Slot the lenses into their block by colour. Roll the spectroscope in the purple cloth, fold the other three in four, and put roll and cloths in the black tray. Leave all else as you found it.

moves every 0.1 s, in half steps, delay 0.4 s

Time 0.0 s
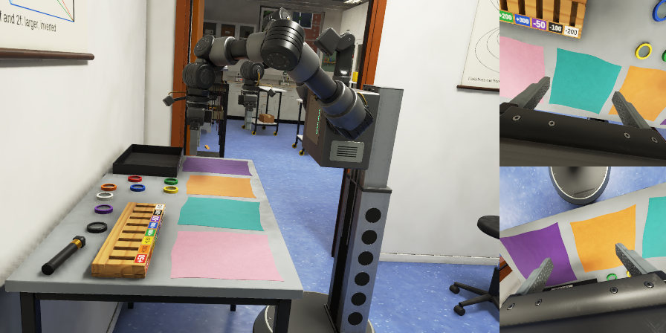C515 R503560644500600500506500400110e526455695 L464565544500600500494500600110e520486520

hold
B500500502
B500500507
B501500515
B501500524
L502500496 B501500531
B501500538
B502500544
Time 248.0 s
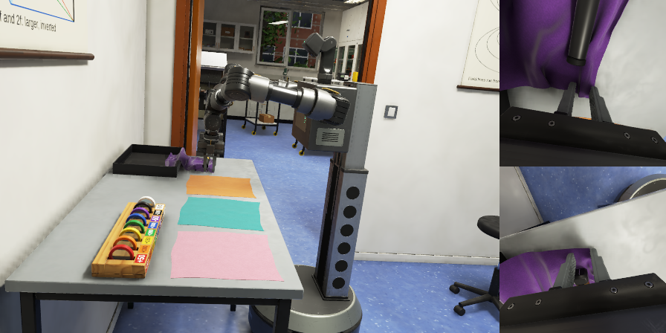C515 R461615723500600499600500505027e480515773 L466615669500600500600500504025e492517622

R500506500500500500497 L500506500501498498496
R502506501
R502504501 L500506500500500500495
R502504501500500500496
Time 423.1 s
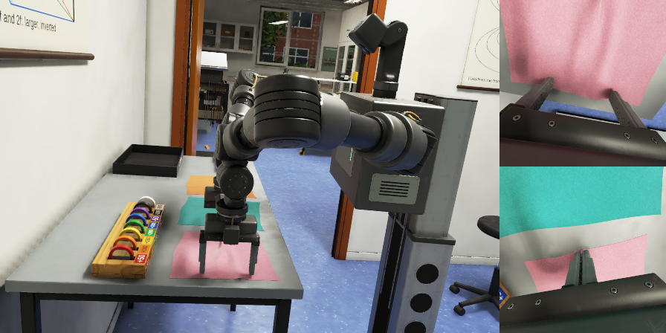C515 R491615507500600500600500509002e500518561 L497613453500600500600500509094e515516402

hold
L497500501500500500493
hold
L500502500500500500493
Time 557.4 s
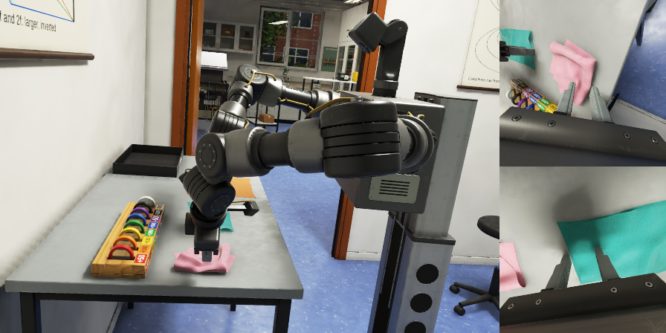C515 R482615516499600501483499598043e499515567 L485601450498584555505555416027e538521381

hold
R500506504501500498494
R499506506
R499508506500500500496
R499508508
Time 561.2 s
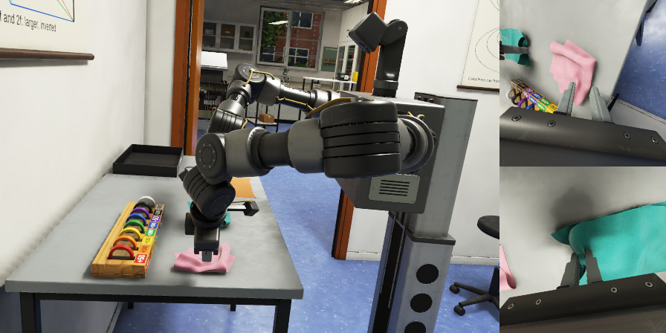C515 R481615522499600501482499598012e498515572 L485601450498584555505555416027e538521381

R499478508
R498478510
R498480510
R500482511
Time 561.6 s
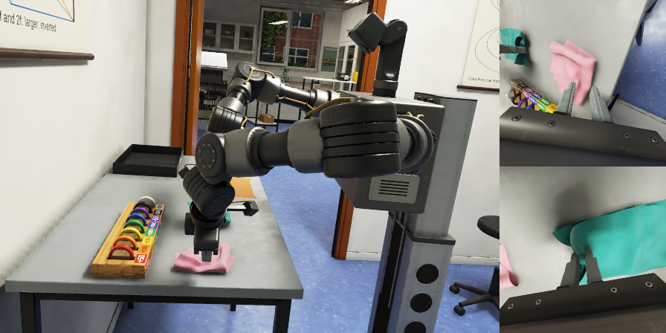C515 R481613522500600501483499599012e498513573 L485601450498584555505555416027e538521381

R500480511
R497480512
R496482514
R498486514
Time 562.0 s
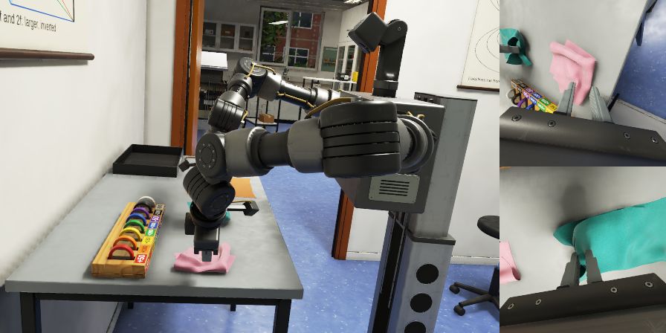C515 R480608524500600501483499599012e499510575 L485601450498584555505555416027e538521381

R497486516
R497484516
R497484516
R497484516
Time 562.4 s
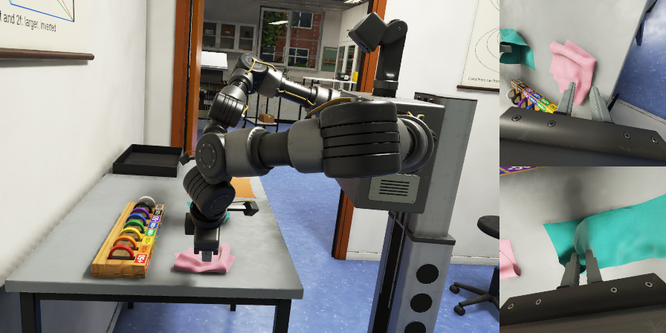C515 R480604527500600501483499599012e499507578 L485601450498584555505555416027e538521381

R497484516
R498484514
R498486514
R496486514
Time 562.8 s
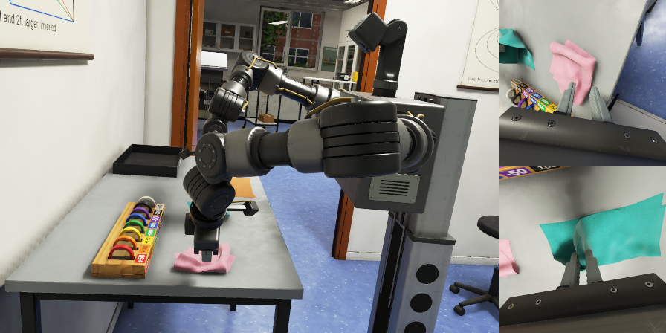C515 R479601530500600501483499599012e499504581 L485601450498584555505555416027e538521381

R499492508
hold
hold
hold
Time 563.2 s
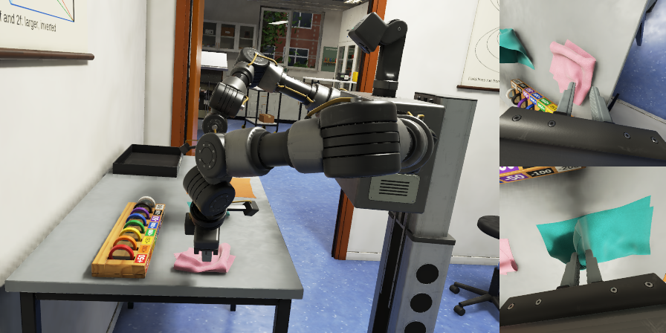C515 R479598534500600501483499599012e500502585 L485601450498584555505555416027e538521381

hold
hold
R501504494
R503510488
R503514484497500501500
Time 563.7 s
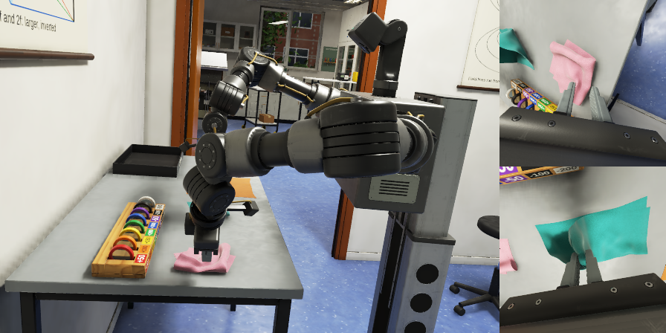C515 R479597534500600501483499599012e500501586 L485601450498584555505555416027e538521381

R503514482
R503512484
R503512484
R503512482
R505514483
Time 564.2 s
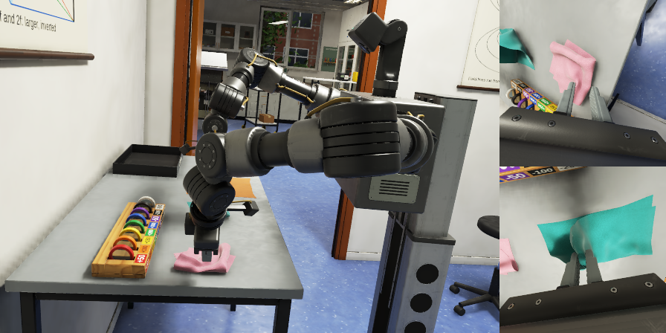C515 R479599532500600500483500599012e500503584 L485601450498584555505555416027e538521381

R503514484
R503514484
R503514484
R504514486
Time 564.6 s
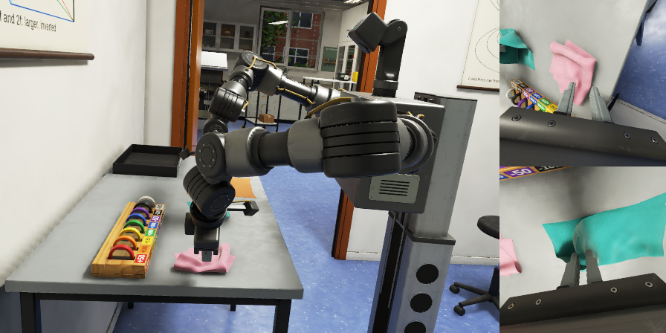C515 R480602528500600500483500599012e499505581 L485601450498584555505555416027e538521381

R504516486
R502516486
R502516486
R504516486
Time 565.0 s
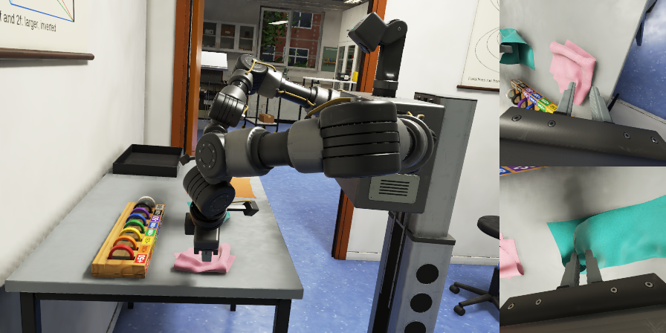C515 R480605524500600500483500599012e499508577 L485601450498584555505555416027e538521381

R504516486
R504516486
R502516490
R501516492500500500514
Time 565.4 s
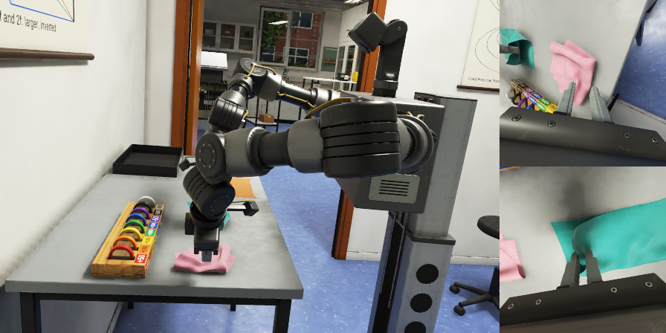C515 R481608521500600500483500599012e499511574 L485601450498584555505555416027e538521381

R501510494
R502504494500500500533e503496493
R502496494
R502490494500500500508
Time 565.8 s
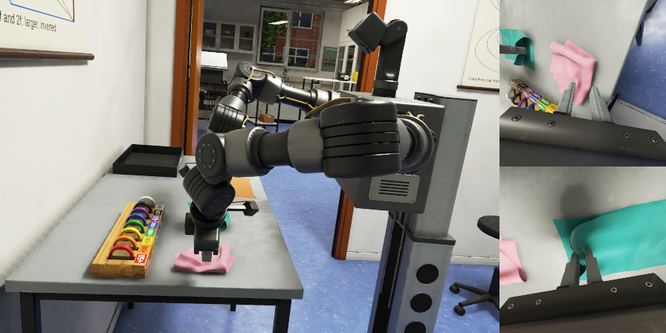C515 R481612519500600500483500599012e498514571 L485601450498584555505555416027e538521381

R502484496
R501482498
R500480500
R500480500
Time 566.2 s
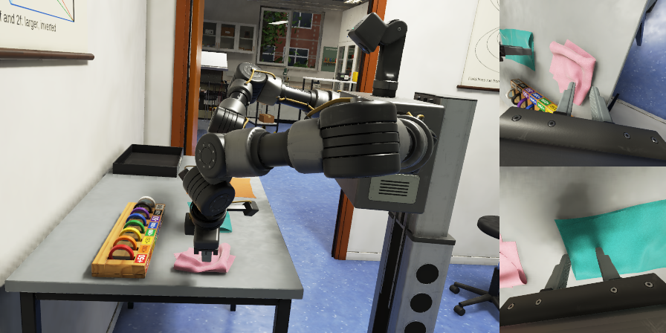C515 R482613517500600500483500599045e499514569 L485601450498584555505555416027e538521381

R499488502
R499496502500500500503
hold
hold
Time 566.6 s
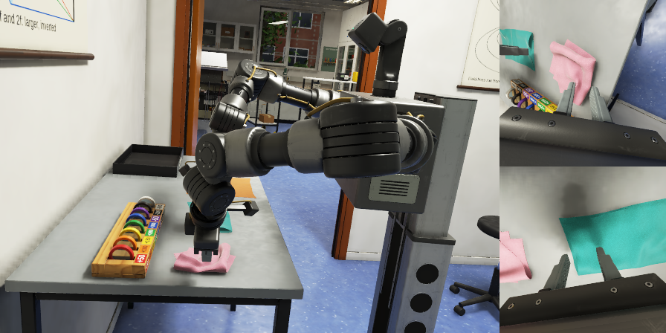C515 R482609516500600500483500599048e500511569 L485601450498584555505555416027e538521381

hold
hold
R499504506
R499508513500498500497
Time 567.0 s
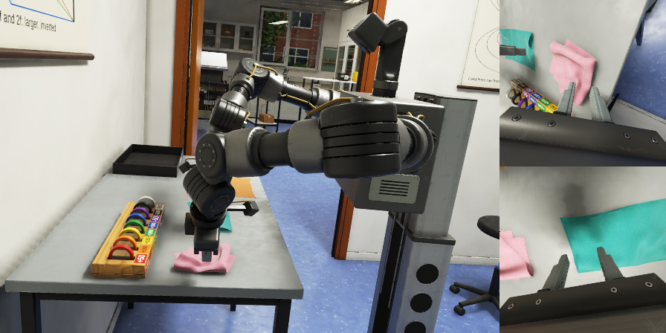C515 R482608517500600500483500599051e500510569 L485601450498584555505555416027e538521381

R497512516
R498512514
R498514510
R500516504
R501518503
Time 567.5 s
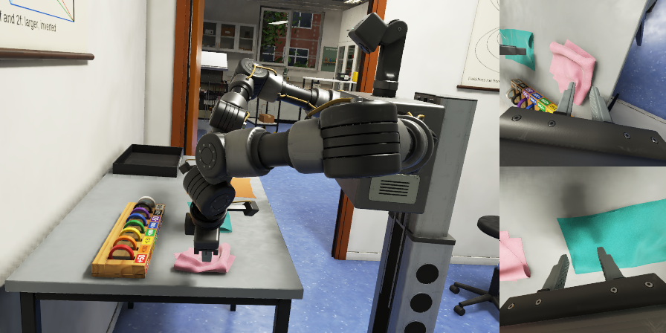C515 R481609518500600500482500598048e499511570 L485601450498584555505555416027e538521381

R500516500
R500510500
hold
hold
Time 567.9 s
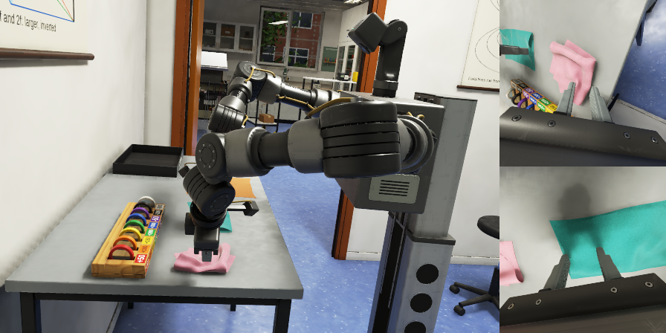C515 R481612520500600500482500598048e498513572 L485601450498584555505555416027e538521381

hold
R500502500
R500508500
R500512500
R500510500
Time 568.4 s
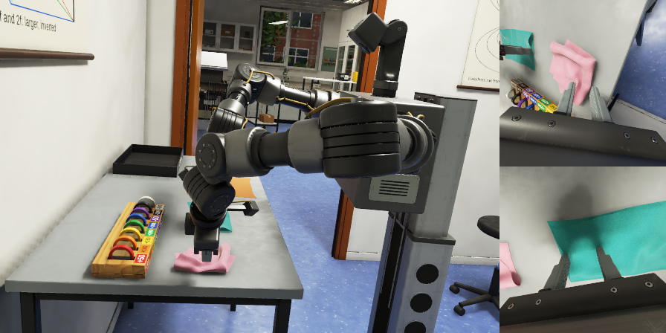C515 R481614520500600500482500598048e498514572 L485601450498584555505555416027e538521381

R500510500
hold
R500508500
R500506500
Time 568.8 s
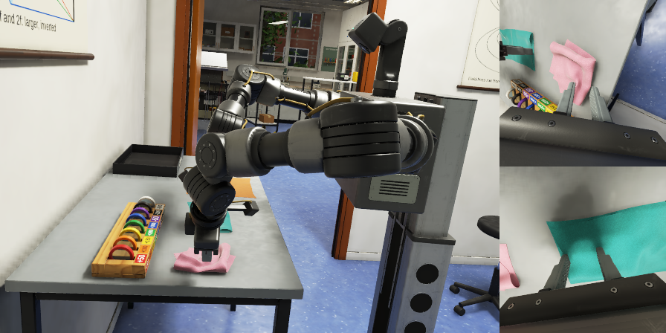C515 R481615520500600500482500598048e498515572 L485600450498584555505555416027e538521381

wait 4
R500498500
R500496500
R500496496
R502496490
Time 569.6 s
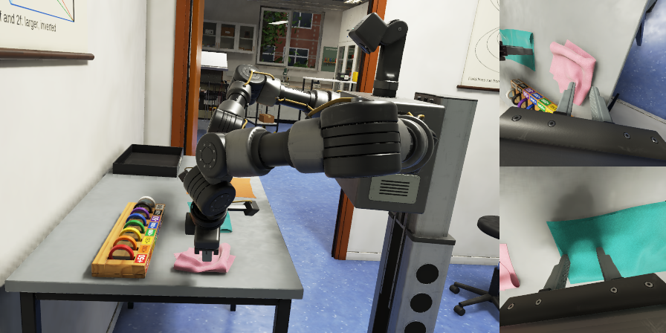C515 R481615520500600500482500598048e498515572 L485600450498584555505555416027e538521381

R503500493
R501504498
hold
hold
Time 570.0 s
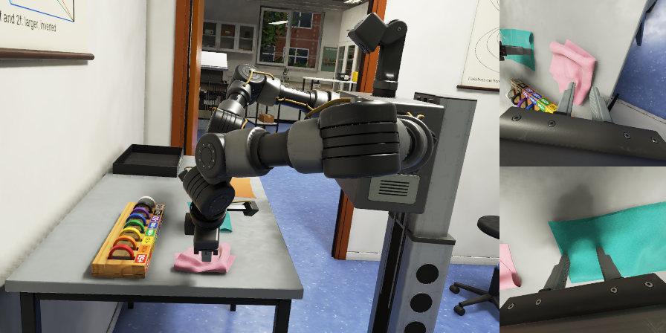C515 R481615519500600500482500598048e498515571 L485601450498584555505555416027e538521381

hold
R502500501
R500506500
R500512500
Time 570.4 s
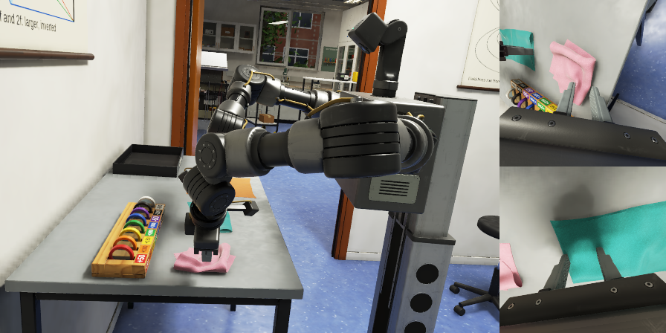C515 R481615519500600500482500598048e498515570 L485601450498584555505555416027e538521381

R500514500
R500512500
R500510500
hold
R500508500
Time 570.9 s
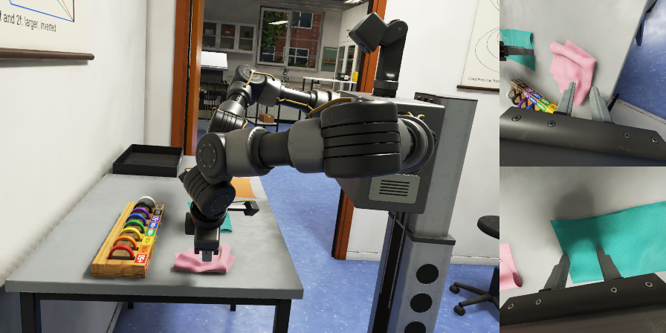C515 R481615519500600500482500598048e498516570 L485600450498584555505555416027e538521381

R500508500500500500496
R501508503
R500508504502500501495
R499508506
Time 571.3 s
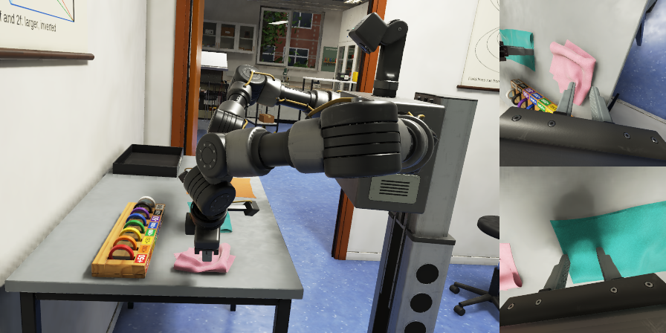C515 R481615519500600500482500598047e498516570 L485601450498584555505555416027e538521381

R499508506500500500496
R499508508
R499508508503500499496
R499508508
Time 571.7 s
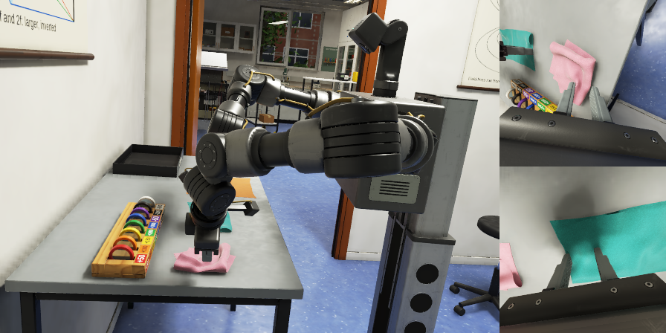C515 R481615519500600500482500598040e498516571 L485601450498584555505555416027e538521381

R499508506500500500496
R499508508
R499508508502500501496
R499508508
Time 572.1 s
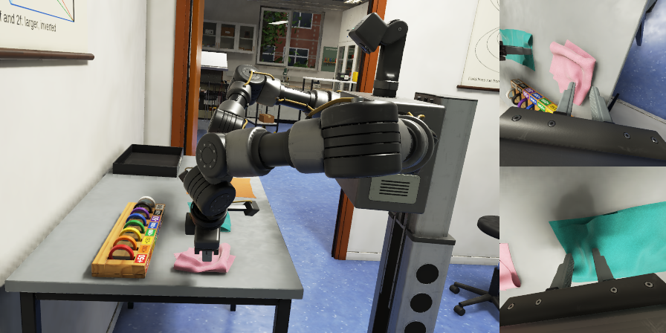C515 R481615520500600500482500598033e498516571 L485600450498584555505555416027e538521381

R499508508501500498496
R501508509
R501508509502500501497
R499508506502500501500
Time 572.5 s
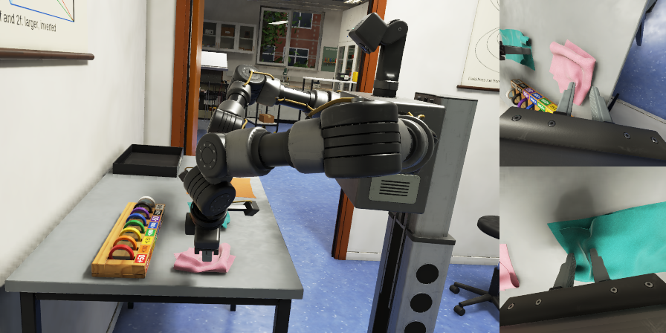C515 R481615520499600499482500598026e498515572 L485600450498584555505555416027e538521381

hold
hold
hold
R500508504500500500497
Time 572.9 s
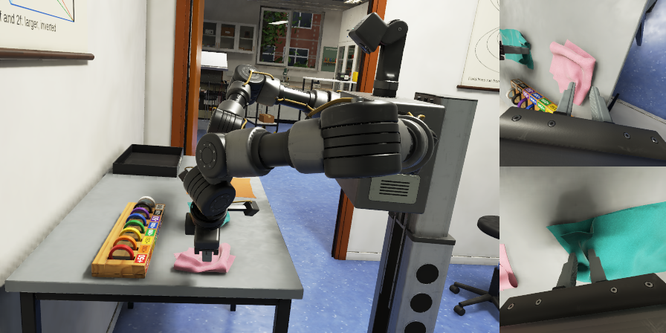C515 R481615521500600499482501598020e498515573 L485601450498584555505555416027e538521381

R499506506
R499506508503500499495
R499506508
R499506506502500501496
R499506506
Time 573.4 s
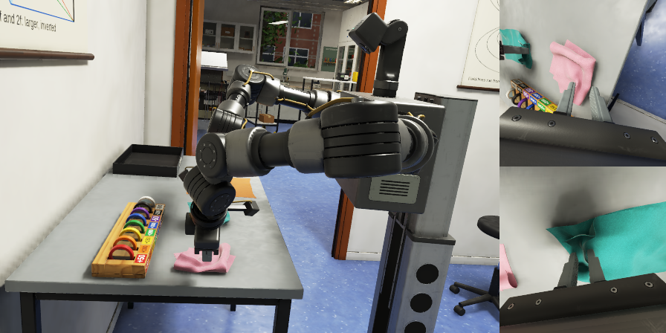C515 R481615521500600499482501598018e498515573 L485600450498584555505555416027e538521381

R499506506500500500497
R499506508
R499506506
R499506506
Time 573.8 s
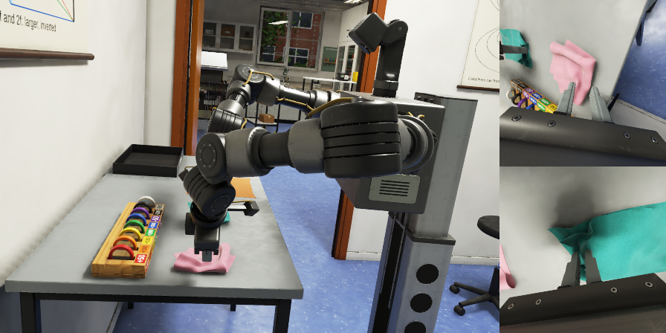C515 R481615522500600500482500598010e498515574 L485601450498584555505555416027e538521381

R499506506
hold
hold
hold
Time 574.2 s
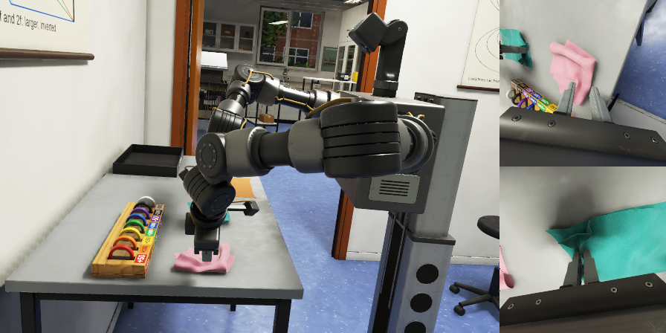C515 R481615523500600500482500598006e497515575 L485600450498584555505555416027e538521381

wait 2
R499500502
R499498502503502499500
R501500503503502499495
R501500503500502500500
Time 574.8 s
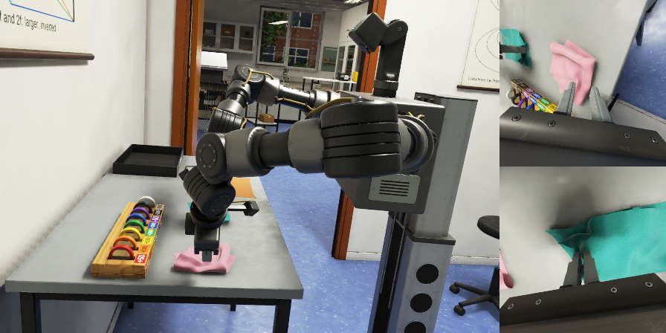C515 R481615524500600500482500598006e497515575 L485601450498584555505555416027e538521381

hold
hold
R500498500
R500494500
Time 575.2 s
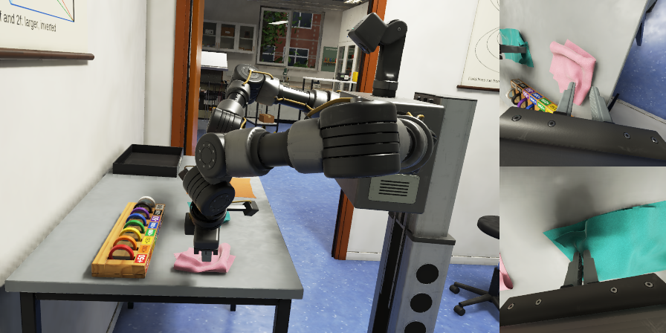C515 R481615524500600501483499599005e497515575 L485601450498584555505555416027e538521381

R499488502
R499484506
R499482506
R499482506
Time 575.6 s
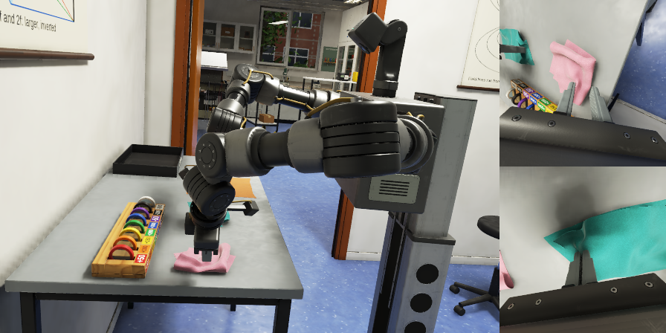C515 R481614524500600500483500599002e497515575 L485601450498584555505555416027e538521381

R499484506
R499484506
R499484506
R499484506
